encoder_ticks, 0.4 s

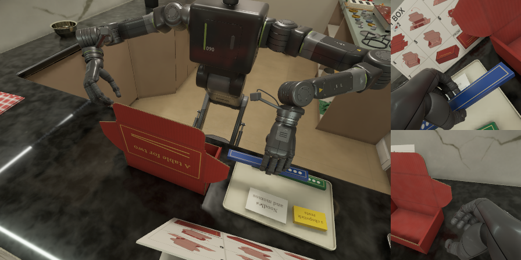R joints 35 68 -21 113 86 -57 43, 467 -255 175, 0 64 -77, 100 1 0, 30, tips 15 25 124, 22 69 125, 4 69 125, -12 70 121, -28 72 109. L joints 93 69 -96 120 55 -65 62, 469 289 99, 0 0 -100, -100 -3 0, 28, tips 16 -26 124, 21 -68 125, 3 -68 125, -13 -68 122, -28 -64 109. Torso joints 291. Base. Camera 919 213 621, -67 -24 -71, -37 93 4
2441,2822,1810,3337,3032,1398,2542,30,15,25,124,22,69,125,4,69,125,-12,70,121,-28,72,109,3108,2833,955,3412,2679,1314,2750,28,16,-26,124,21,-68,125,3,-68,125,-13,-68,122,-28,-64,109,291,0,0,2048

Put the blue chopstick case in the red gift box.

2434,2820,1808,3334,3029,1403,2538,30,15,25,124,21,70,125,4,69,125,-12,70,121,-28,72,109,3123,2646,970,3402,2670,1213,2872,13,15,-38,121,21,-61,123,4,-65,124,-13,-65,121,-28,-65,109,295,0,0,2048
